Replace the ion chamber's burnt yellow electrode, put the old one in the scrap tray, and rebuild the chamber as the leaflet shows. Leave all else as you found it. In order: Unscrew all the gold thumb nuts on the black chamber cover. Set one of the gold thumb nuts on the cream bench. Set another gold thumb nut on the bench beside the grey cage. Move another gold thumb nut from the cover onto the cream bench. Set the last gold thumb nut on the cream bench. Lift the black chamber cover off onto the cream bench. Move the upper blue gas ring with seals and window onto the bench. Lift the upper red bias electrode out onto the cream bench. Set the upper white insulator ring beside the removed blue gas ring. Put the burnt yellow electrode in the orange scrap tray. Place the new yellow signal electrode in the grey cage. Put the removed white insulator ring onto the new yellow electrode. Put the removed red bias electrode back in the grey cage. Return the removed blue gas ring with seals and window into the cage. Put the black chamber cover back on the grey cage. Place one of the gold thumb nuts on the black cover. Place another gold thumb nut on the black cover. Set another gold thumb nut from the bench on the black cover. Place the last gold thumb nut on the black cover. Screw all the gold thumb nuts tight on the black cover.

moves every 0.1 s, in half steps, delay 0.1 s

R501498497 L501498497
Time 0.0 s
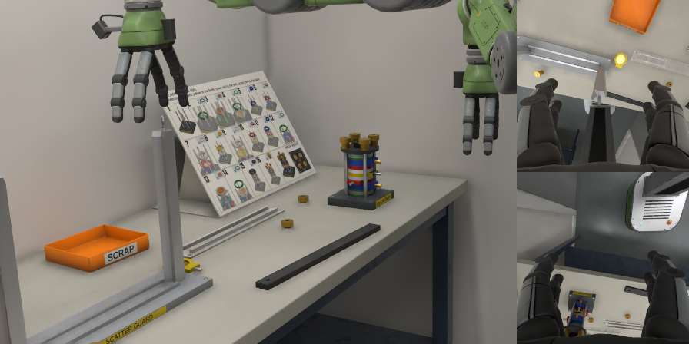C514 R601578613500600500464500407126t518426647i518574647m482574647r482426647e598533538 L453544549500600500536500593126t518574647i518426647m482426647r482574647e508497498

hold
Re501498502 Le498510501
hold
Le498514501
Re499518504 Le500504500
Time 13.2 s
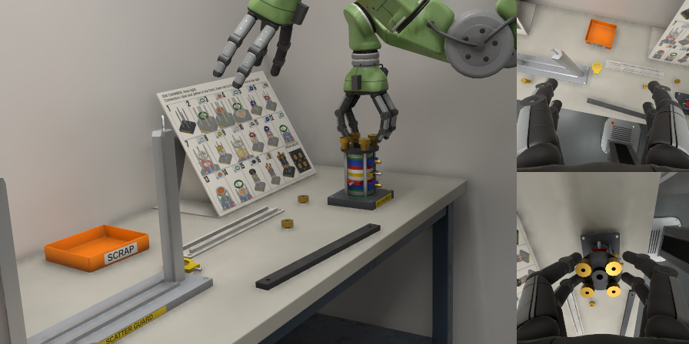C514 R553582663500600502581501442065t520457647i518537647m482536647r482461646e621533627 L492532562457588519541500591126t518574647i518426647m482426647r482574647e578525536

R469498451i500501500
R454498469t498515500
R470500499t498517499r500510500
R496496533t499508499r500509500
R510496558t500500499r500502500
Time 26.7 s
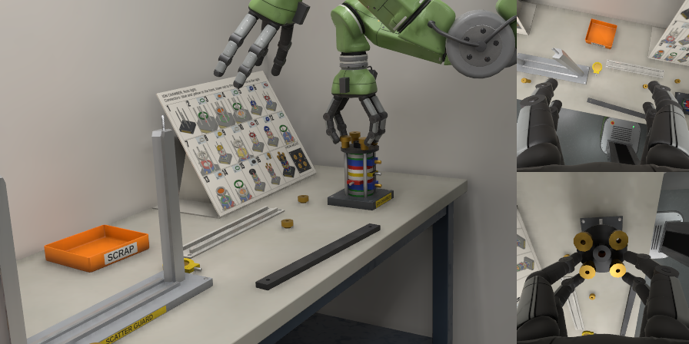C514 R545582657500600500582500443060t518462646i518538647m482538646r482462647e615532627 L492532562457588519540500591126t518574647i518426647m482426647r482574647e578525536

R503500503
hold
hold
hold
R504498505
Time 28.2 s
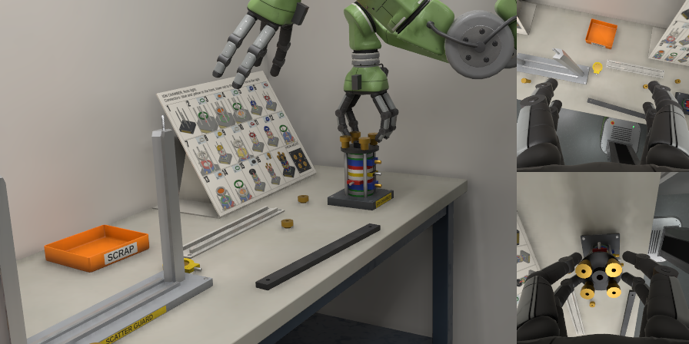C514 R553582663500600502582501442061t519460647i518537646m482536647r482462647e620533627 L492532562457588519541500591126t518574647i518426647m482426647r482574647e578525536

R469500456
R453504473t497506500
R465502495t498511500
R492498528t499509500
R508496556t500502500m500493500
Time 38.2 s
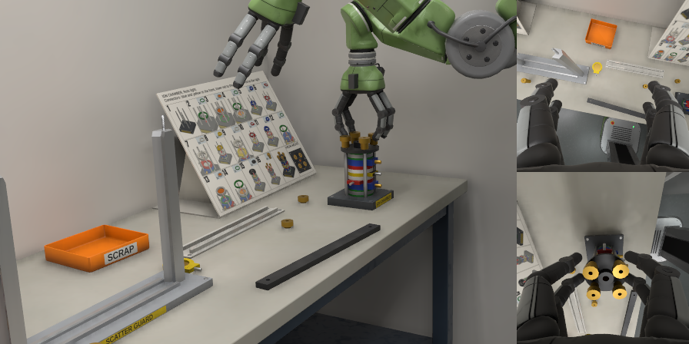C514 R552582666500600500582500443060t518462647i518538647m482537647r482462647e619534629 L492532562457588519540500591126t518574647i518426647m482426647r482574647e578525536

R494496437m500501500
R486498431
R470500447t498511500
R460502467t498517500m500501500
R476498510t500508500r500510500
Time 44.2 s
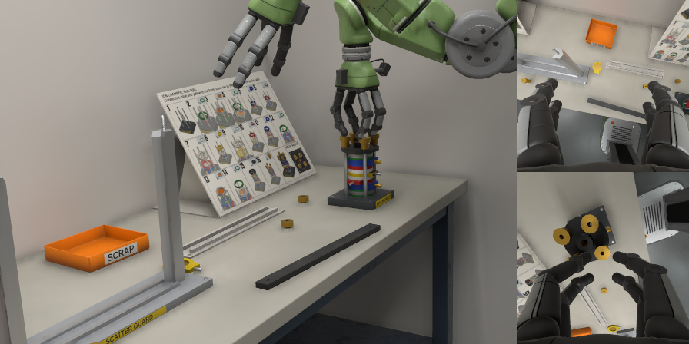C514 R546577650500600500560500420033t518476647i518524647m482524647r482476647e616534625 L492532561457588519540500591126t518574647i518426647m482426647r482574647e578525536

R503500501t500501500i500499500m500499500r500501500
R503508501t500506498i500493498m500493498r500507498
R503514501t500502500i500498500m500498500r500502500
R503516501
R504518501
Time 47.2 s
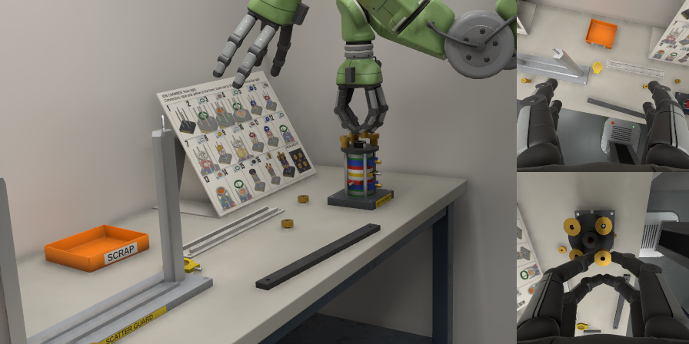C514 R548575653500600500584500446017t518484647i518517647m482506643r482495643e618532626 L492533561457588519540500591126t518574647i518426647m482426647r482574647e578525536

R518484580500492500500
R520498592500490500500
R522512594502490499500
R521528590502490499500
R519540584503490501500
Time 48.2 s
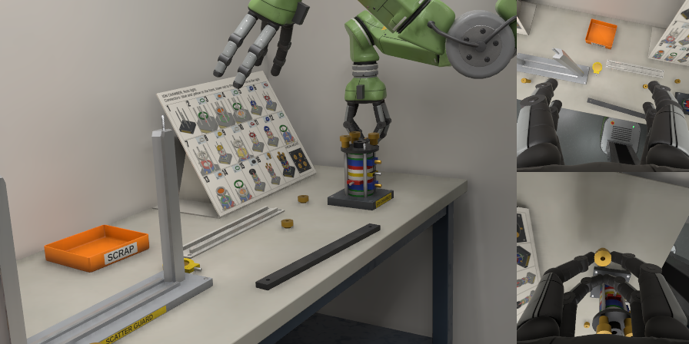C514 R557596693501600499593499463017t518484647i518517647m482506643r482495643e614533642 L492532562457588519540500591126t518574647i518426647m482426647r482574647e578525536

R501590504503490501500
R501572497503492501500
R501550497
R501528497
R501510497501500502500t500513495i500480492m500490495r500510495
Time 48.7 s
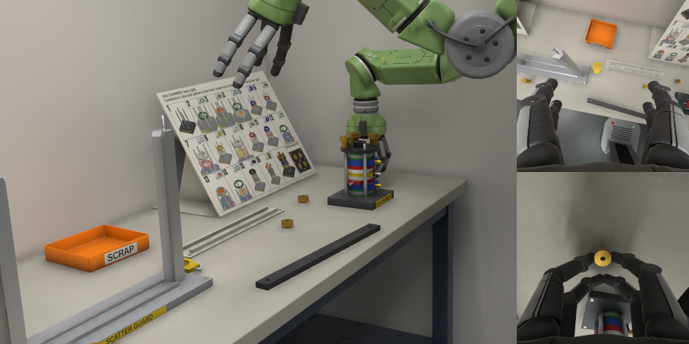C514 R557613693501600500595499468017t518484647i518517647m482506643r482495643e613536643 L492532562457588519540500591126t518574647i518426647m482426647r482574647e578525536

R501502497t500505499i500493498m500497499r500503499
Rt500499500i500501500m500501500r500499500
R501500497t500499500i500501500m500501500r500499500
Rt500498500i500502500m500502500r500498500
Ri500502500m500502500r500498500
Rt500495500i500505500m500508501r500492501
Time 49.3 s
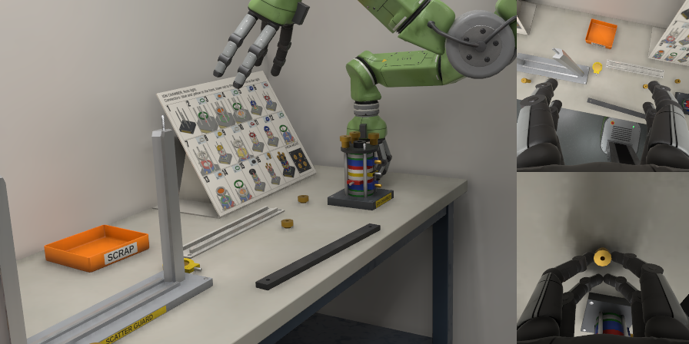C514 R557614693500600500595500468023t518481647i518520647m482508643r482492643e613536643 L492532562457588519540500591126t518574647i518426647m482426647r482574647e578525536

Rt500495499m500511502r500489502
Rt500497499i500502499m500511502r500489502
Rm500508502r500492502
R501496497t500501500
Rm500503501r500497501
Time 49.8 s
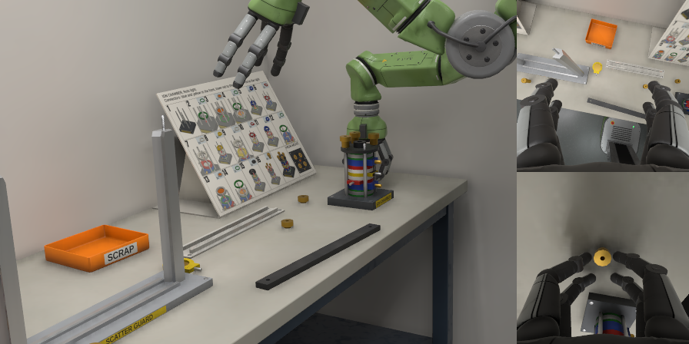C514 R557614693500600500595500468030t518477646i518523646m482521646r482480646e613536643 L492532562457588519540500591126t518574647i518426647m482426647r482574647e578525536

hold
hold
R502488499
R501474497
R501462496500504500500
R500450494500508500500
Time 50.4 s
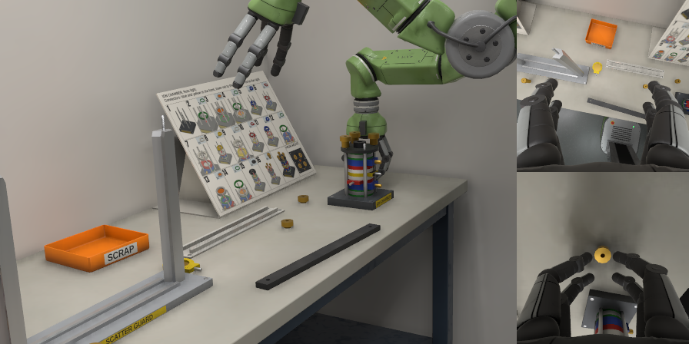C514 R556610693500600500595500468029t518478647i518523646m482522646r482478646e614536642 L492532562457588519540500591126t518574647i518426647m482426647r482574647e578525536

R493430485500514500500
R487416475500520500500
R482408464500522500500
R479410456497524499500
R475414449497524499500
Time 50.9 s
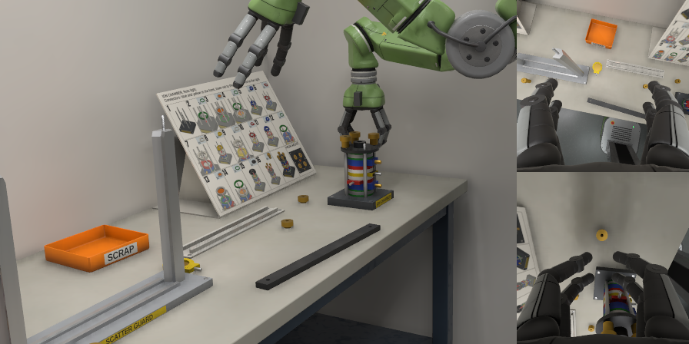C514 R553589687499600501588501453029t518478647i518523646m482522646r482478646e614533638 L492532562457588519540500591126t518574647i518426647m482426647r482574647e578525536

R472416446499524498500
R470422440499524498500
R466428435497522499500
R461442426497522499500
R459462421498524501500
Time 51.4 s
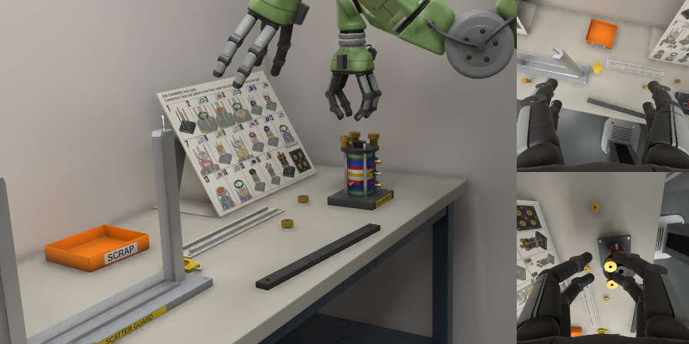C514 R544568671500600501576501435029t518478647i518523646m482522646r482478646e609526634 L492532562457588519540500591126t518574647i518426647m482426647r482574647e578525536

R464508430498524501500
R472548446497522499500
R483562468500518500500
R494556487501514502500
R501544496
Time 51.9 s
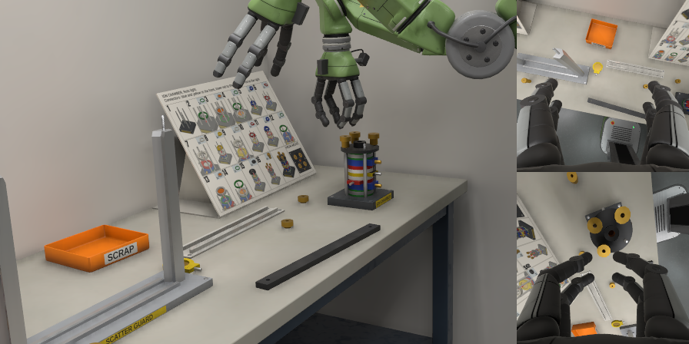C514 R536576656500600501561500421029t518478647i518523646m482522646r482478646e607532630 L491533561457588519540500591126t518574647i518426647m482426647r482574647e578525536

R504530499
R504516501
R503506501t500503500i500498500m500498500r500502500
R502502499500502500500t500508500i500492500m500492500r500508500
Rt500501500i500498500m500498500r500502500
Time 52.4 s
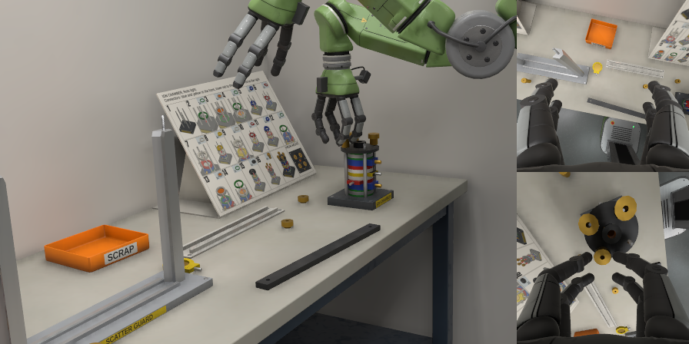C514 R536582656500600500560501420027t518479647i518522646m482521646r482479646e607534629 L492532561457588519540500591126t518574647i518426647m482426647r482574647e578525536

Rt500506498i500491497m500491497r500509497
R504500499500496500500t500511495i500484493m500485493r500515493
R504500499500482500500t500516494i500478491m500479491r500521491
R505498496500470500500i500480492m500485493r500515493
R507496496500464500500t500516494i500479492m500490496r500510496
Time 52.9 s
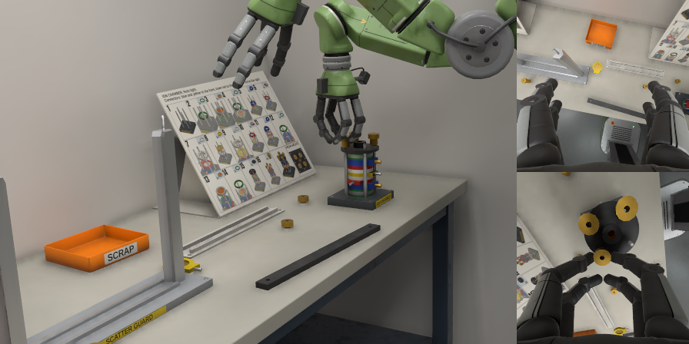C514 R536582656500600500566500425018t518483646i518517645m482506641r482494641e608534629 L492532561457588519540500591126t518574647i518426647m482426647r482574647e578525536

R507496496500464500500m500490496
R505496496500472500500i500478491
R504496499500480500500r500510496
R504496499
hold
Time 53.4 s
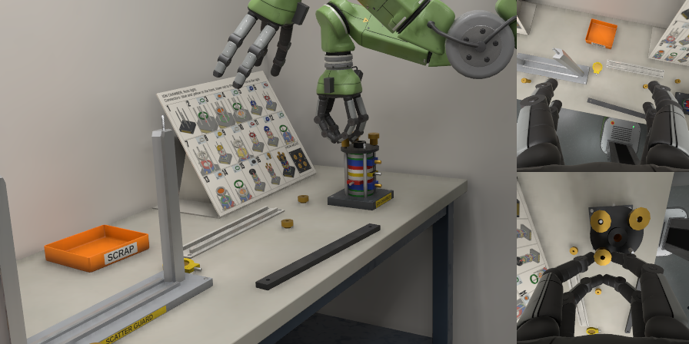C514 R537581655500600500583500445018t518484646i518517646m482506642r482494642e609533629 L492532561457588519540500591126t518574647i518426647m482426647r482574647e578525536

R502492499
R502488499
R502482499
R502478499
R502482499
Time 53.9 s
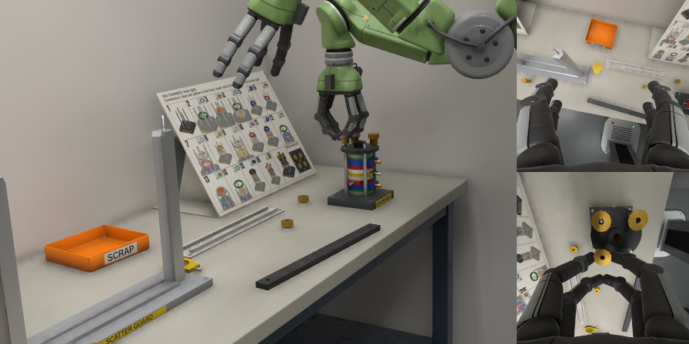C514 R537578655500600500583500444018t518484646i518517646m482506642r482494642e608532629 L492532561457588519540500591126t518574647i518426647m482426647r482574647e578525536

hold
hold
hold
R518492484
R534486464500504500500
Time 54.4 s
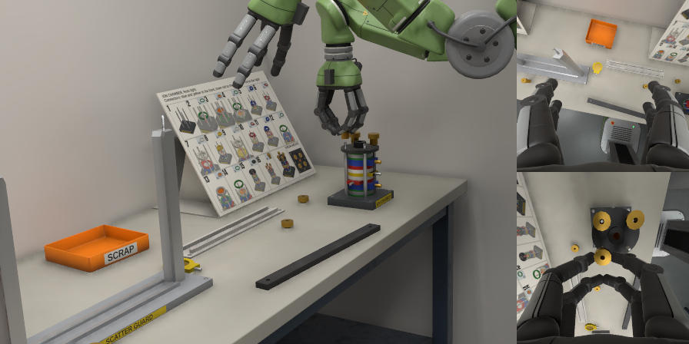C514 R539577654500600500583500444018t518484646i518517646m482506642r482494642e609532628 L491533562457588519540500591126t518574647i518426647m482426647r482574647e578525536

R551494443500506500500
R562510427500508500500
R562536427500510500500
R555562436497510499500
R541584453497510499500
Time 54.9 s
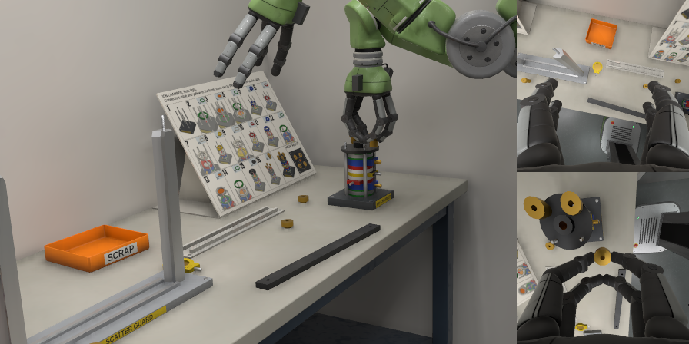C514 R553583636500600500578501438018t518484646i518517646m482506642r482494642e626539620 L492532561457588519540500591126t518574647i518426647m482426647r482574647e578525536

R529596467500510500500
R520600477500508500500
R514598485498508501500
R508582491499506503500
R505558496501504502500
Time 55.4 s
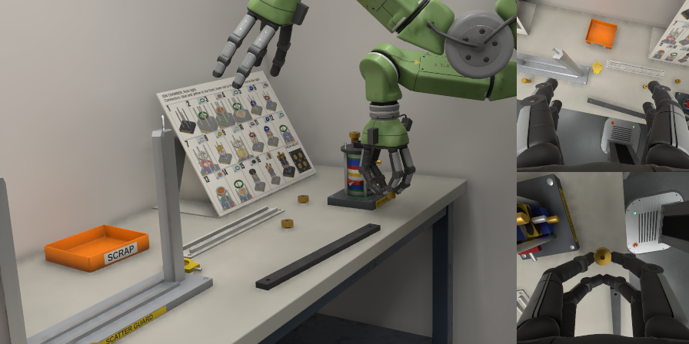C514 R558609631500600500573500432018t518484646i518517646m482506642r482494642e633546617 L492533562457588519540500591126t518574647i518426647m482426647r482574647e578525536

R504530499
R502510499t500511496i500483494m500492497r500508497
R501504502t500504499i500494498m500497499r500503499
Rt500499500i500501500m500501500r500499500
Rt500499500i500501500r500499500
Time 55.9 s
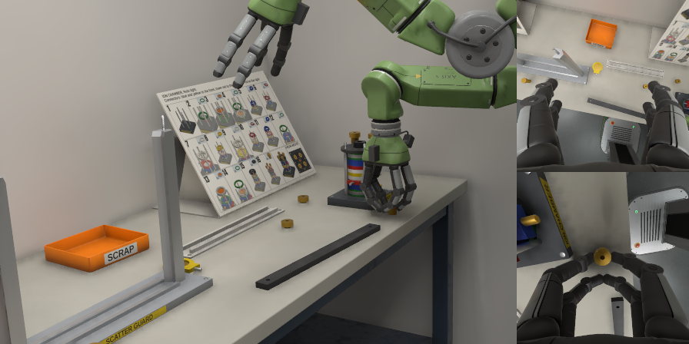C514 R558614631500600500573500431020t518483647i518518646m482507643r482494643e634547617 L492532561457588519540500591126t518574647i518426647m482426647r482574647e578525536

Rt500498500i500501500m500502500r500498500
Rt500498500i500502500m500502500r500498500
Rt500496500i500503500m500503500r500496500
Rt500498500i500503500m500503500r500497500
Ri500502500m500508502r500492502
R502494499t500499500i500500501m500509503r500491503
